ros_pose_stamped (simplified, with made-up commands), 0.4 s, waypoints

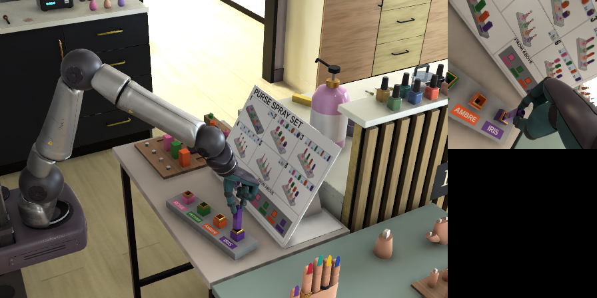R 512 -268 116, -13 -21 -97, 96 21 -17, 3, tips 15 34 124, 16 58 125, 6 45 63, -10 43 56, -22 42 51. Base. Camera -84 -1344 1033, 39 76 -51, 89 -45 1
pose: {position: {x: 0.5119, y: -0.2679, z: 0.1160}, orientation: {x: 0.617, y: 0.777, z: -0.122, w: 0.016}}
gripper: {position: 0.0027}
thumb: {thumb_x: 0.0152, thumb_y: 0.0338, thumb_z: 0.1237}
index: {index_x: 0.0160, index_y: 0.0585, index_z: 0.1250}
middle: {middle_x: 0.0065, middle_y: 0.0446, middle_z: 0.0625}
ring: {ring_x: -0.0102, ring_y: 0.0434, ring_z: 0.0559}
little: {little_x: -0.0221, little_y: 0.0416, little_z: 0.0511}
base: {forward: 0.0000, left: 0.0000, turn_left: 0.000}

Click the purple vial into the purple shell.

pose: {position: {x: 0.5134, y: -0.2656, z: 0.1134}, orientation: {x: 0.618, y: 0.777, z: -0.122, w: 0.016}}
gripper: {position: 0.0000}
thumb: {thumb_x: 0.0200, thumb_y: 0.0690, thumb_z: 0.1060}
index: {index_x: 0.0232, index_y: 0.0244, index_z: 0.1058}
middle: {middle_x: 0.0064, middle_y: 0.0446, middle_z: 0.0624}
ring: {ring_x: -0.0104, ring_y: 0.0428, ring_z: 0.0560}
little: {little_x: -0.0215, little_y: 0.0412, little_z: 0.0510}
base: {forward: -0.0004, left: 0.0004, turn_left: 0.000}
